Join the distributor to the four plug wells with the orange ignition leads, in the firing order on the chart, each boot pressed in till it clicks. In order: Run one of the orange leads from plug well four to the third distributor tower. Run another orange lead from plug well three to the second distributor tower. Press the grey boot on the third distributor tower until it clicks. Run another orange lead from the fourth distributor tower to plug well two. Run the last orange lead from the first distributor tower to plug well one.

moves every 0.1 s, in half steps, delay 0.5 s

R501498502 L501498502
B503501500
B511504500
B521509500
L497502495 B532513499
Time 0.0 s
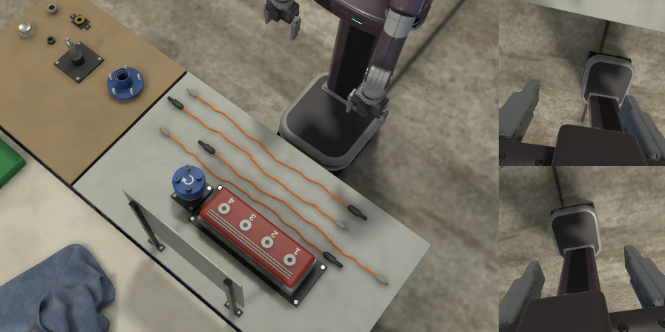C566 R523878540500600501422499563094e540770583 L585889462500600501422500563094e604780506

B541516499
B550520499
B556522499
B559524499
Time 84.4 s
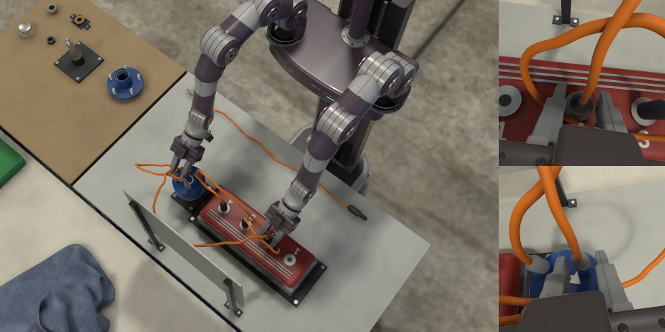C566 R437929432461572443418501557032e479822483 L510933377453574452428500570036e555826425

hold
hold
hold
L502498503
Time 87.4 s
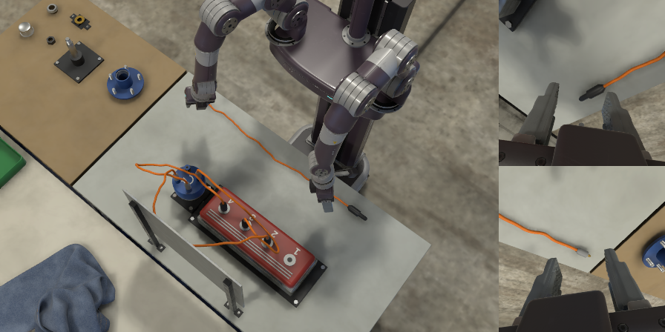C566 R451927502478593530403484479052e479807495 L562930409523596484508514599052e564809435

R484554557527462508500 L545548505493536466500
R489544544525464507500 L535540505494532470500
R493532532521470505500 L525530505495526475500
R497516517512482504500 L514516503495516486500
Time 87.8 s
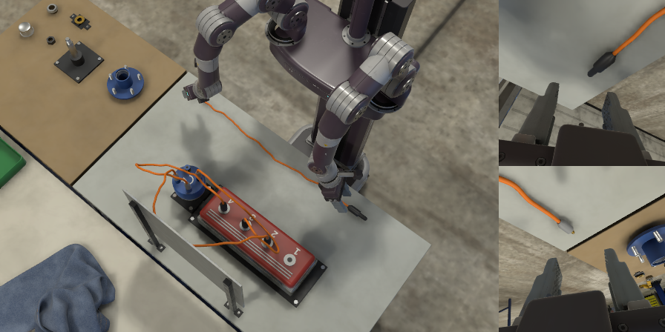C566 R445937519464582545413489452052e475821498 L576939411545585474534511593052e561821436

hold
L503500501500502500500
L503498501
R503502501500500500476 L503502501500500500481
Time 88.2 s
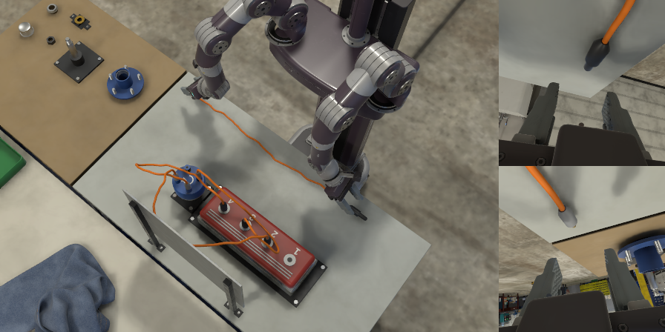C566 R441949531448570549430497429052e472839502 L586949412556571458558503582052e556838439

R504520502 L506520501
R504538502500498500500 L507538503
R504544502 L507546503
R504542502 L504544502
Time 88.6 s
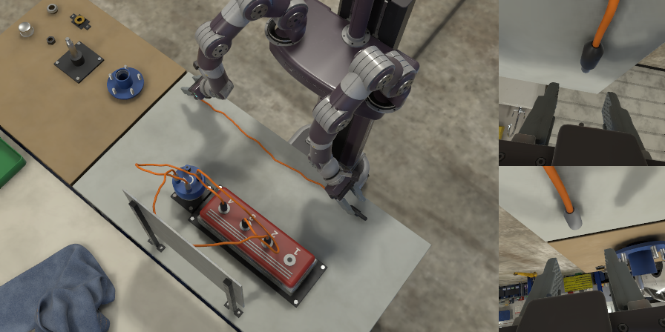C566 R441951533444567548436500424052e472843503 L587951412557567452564500577052e555843441

R503534501 L504534502
R503522501498498501500 L501524502
R503512501 L501514502
R503506501 L501506502
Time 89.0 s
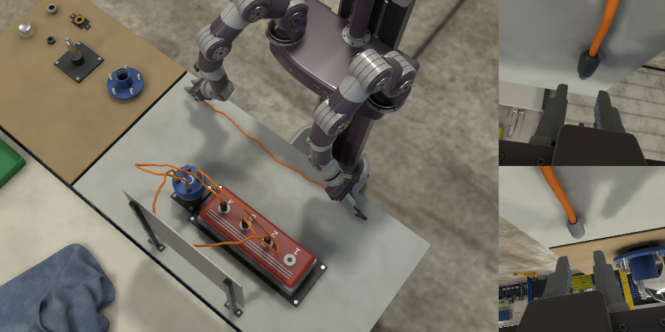C566 R441955533443567548436501423028e472847503 L588955412557567453564500577033e555847441

hold
L502500499
R503498501500500500472 L502500499500500500467
hold
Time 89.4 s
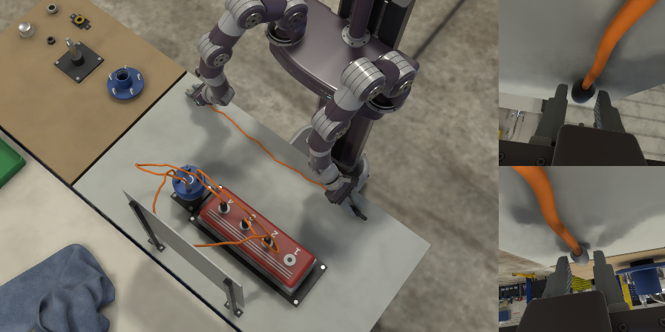C566 R441963533443567547436500423028e472855504 L588963412558567453564500577033e555855441

hold
hold
hold
hold
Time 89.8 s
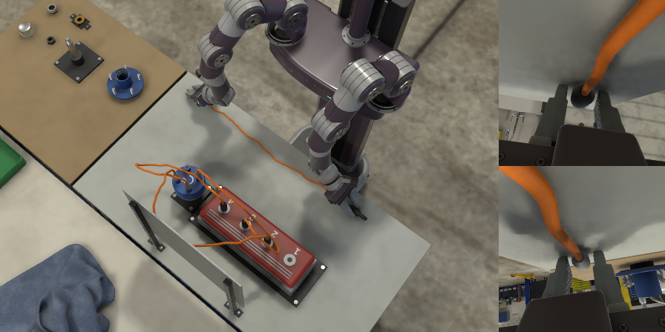C566 R441964533443567547437500423028e472856504 L588964412557567452564500577033e555856441

hold
R504476495494514502500 L500480500498488508500
R505450487486528505500 L496458498497476517500
R508428477479536505500 L493440493494466523500
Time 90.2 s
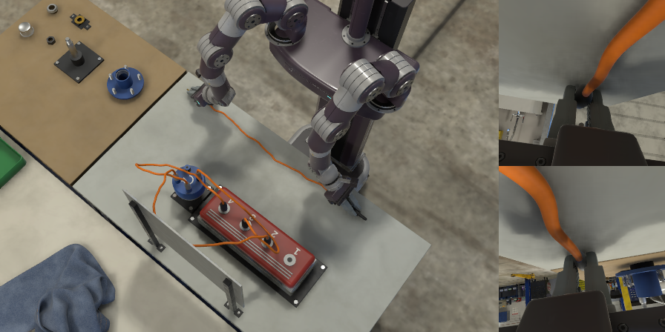C566 R441964533443567547437500423011e472856504 L588964412557567452564500577016e555856441

R509416472475540503500 L490428490494462526500
R511412463474542501500 L485424486493460529500
R513416455472542498500 L480426485493460529500
R513424445468540496500 L474430479494460531500
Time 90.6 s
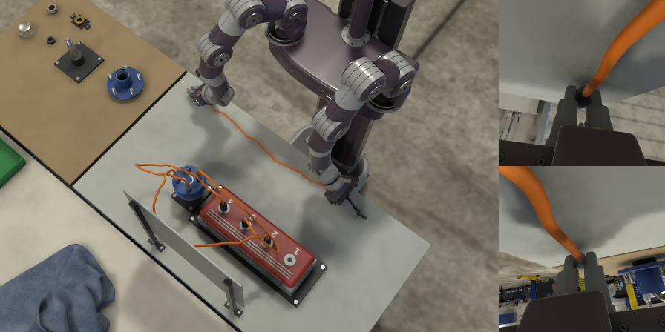C566 R442961533445568548432497427011e472854503 L588961412557569455559503580015e556854440

R513430435465536495500 L467434474494462533500
R515440427463532492500 L461440468492464535500
R515448419459530490500 L454446466493468536500
R516458414456528489500 L451454464495470538500
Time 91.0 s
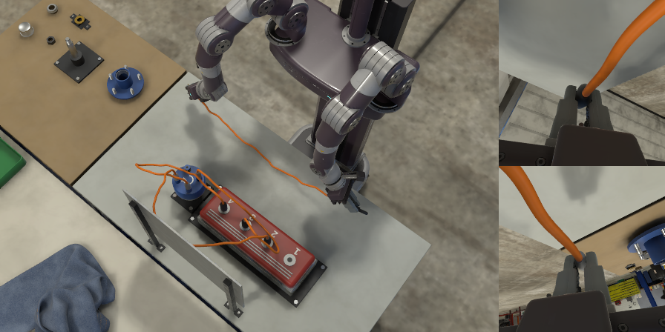C566 R444944526457576549414484451011e474834500 L585947410553578466534517593015e560835437

R516464411454524490500 L447460459494470541500
R517470408453522491500 L442466455492472542500
R517474405451520493500 L439472454491476543500
R516478404449520494500 L438476453490478546500
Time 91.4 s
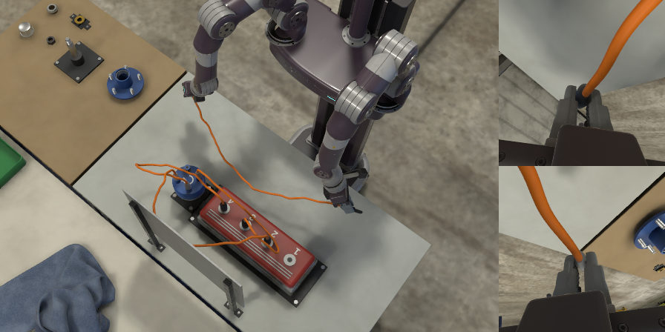C566 R446930511472589537405479479011e477814499 L577934404540588475502527596015e566818435

R513480403449520496500 L438478453490478546500
R512484402450522501500 L437482451490478546500
R511484400451524503500 L436484450490480546500
R507484401452524504500 L438488448489482547500
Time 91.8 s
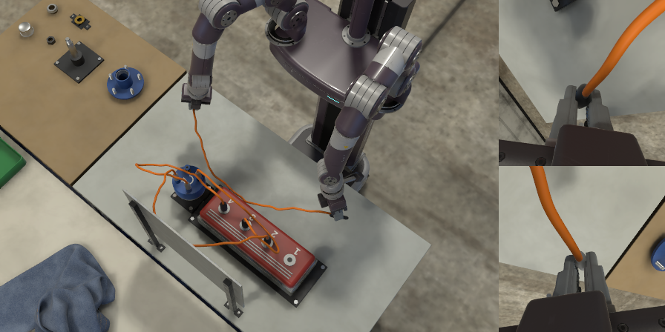C566 R450923492482598511402482503011e479802499 L565926395518595476474528592015e571809434

R501488402453524506500 L439492447489482547500
R491496409454526507500 L443498452489482547500
R483502422457528508500 L449506458489482547500
R480506443462526509500 L460508467490486541500
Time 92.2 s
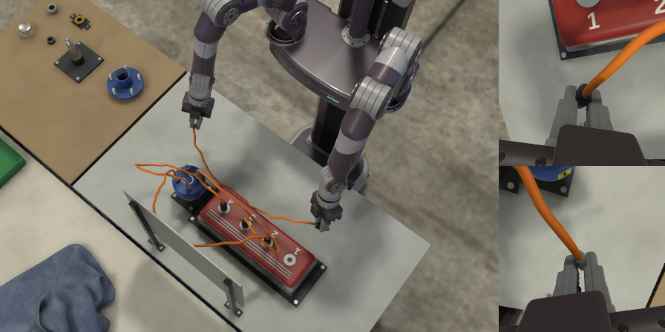C566 R452920471482596479404488524011e480798498 L551922384491595470450522584015e574806431

R481506462470522509500 L472508478491488533500
R489504484482512505500 L489504491494492519500
L497500499
R501498502 L501498504499500503500
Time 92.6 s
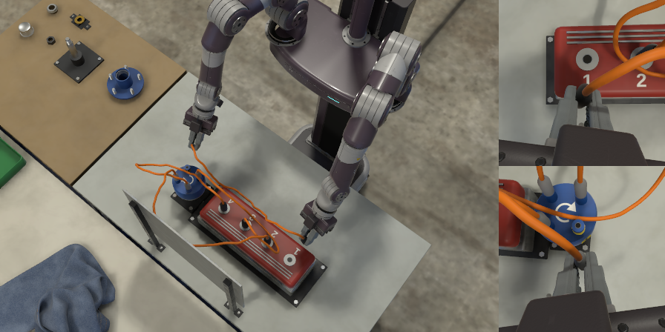C566 R451919451472584454411495545011e484803494 L538922373466585460434509575015e575811428

hold
hold
hold
hold
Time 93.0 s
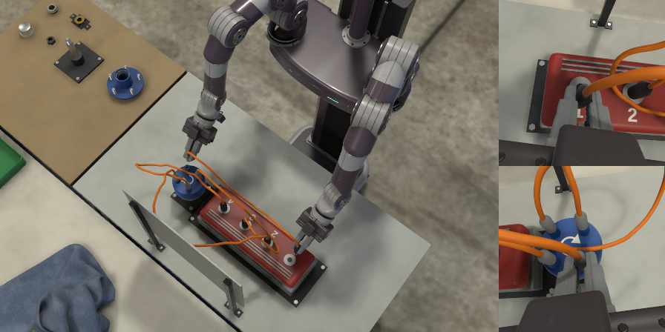C566 R448921444462574445417500556011e484811491 L533923368454575452428500569015e576819427

hold
hold
hold
hold
